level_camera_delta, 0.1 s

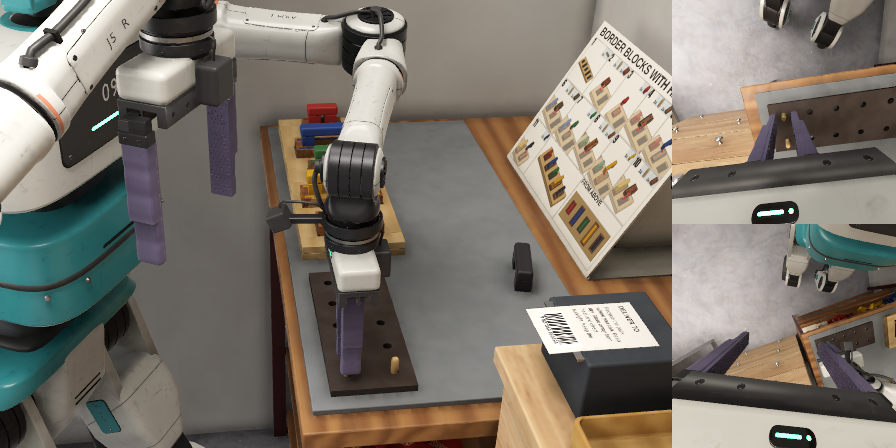R -131 437 769, 0 100 0, 36 0 93, 128. L 28 721 920, 0 100 0, -13 0 99, 26. Base. Camera 1591, 1 50 87, 100 -2 0

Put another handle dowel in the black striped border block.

R500500500 L500508500500500500474 B500500500
